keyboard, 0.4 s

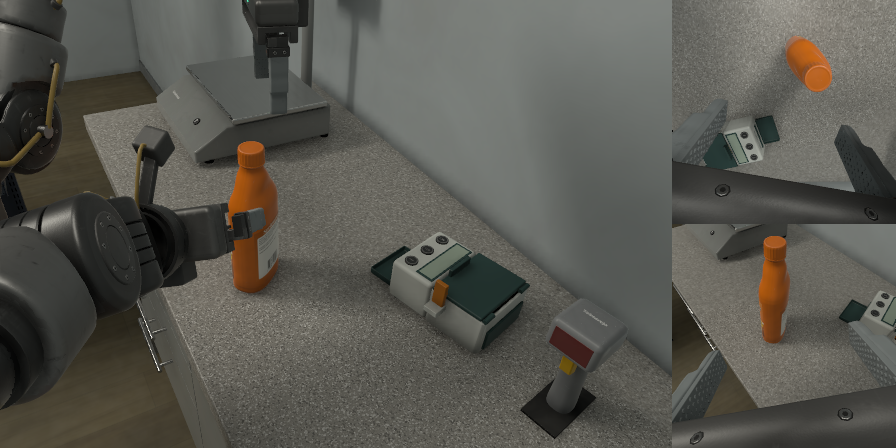R -123 386 488, 16 51 84, 97 -24 -4, 110. L -68 304 677, 0 100 0, -28 0 96, 97. Camera 668, 3 61 79, 100 -5 0

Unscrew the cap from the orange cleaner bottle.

R> f16 w60 i18 e4 j7 L> a10 r6 w11 e39 x3
